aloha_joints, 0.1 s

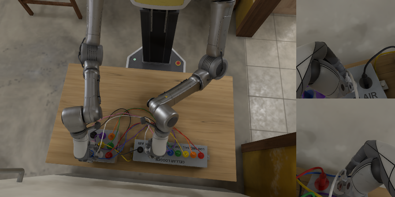R joints 36 13 -8 80 17 -71 33, 782 -213 104, 6 32 -95, 99 -17 0, 0, tips 17 38 134, 17 63 135, 7 47 78, -11 43 70. L joints 39 13 -41 81 11 -67 69, 739 15 73, 6 -32 -95, -98 -18 0, 0, tips 17 -39 134, 18 -61 135, 7 -47 76, -10 -44 68. Torso joints 831. Base. Camera 805 27 1045, -31 -4 -95, -10 99 -1
[0.687, 0.227, -0.723, 1.421, 0.190, -1.173, 1.208, 0.00, 0.017, -0.039, 0.134, 0.018, -0.061, 0.135, 0.007, -0.047, 0.076, -0.010, -0.044, 0.068, 0.625, 0.227, -0.135, 1.398, 0.304, -1.237, 0.572, 0.00, 0.017, 0.038, 0.134, 0.017, 0.063, 0.135, 0.007, 0.047, 0.078, -0.011, 0.043, 0.070, 0.831, 0.000, 0.000, 0.000]

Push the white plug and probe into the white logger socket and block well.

[0.682, 0.225, -0.725, 1.414, 0.188, -1.162, 1.208, 0.00, 0.021, -0.078, 0.113, 0.025, -0.024, 0.112, 0.007, -0.047, 0.073, -0.010, -0.044, 0.066, 0.622, 0.225, -0.137, 1.384, 0.302, -1.220, 0.569, 0.01, 0.021, 0.078, 0.113, 0.025, 0.026, 0.113, 0.007, 0.047, 0.076, -0.011, 0.043, 0.067, 0.831, 0.000, 0.000, 0.000]
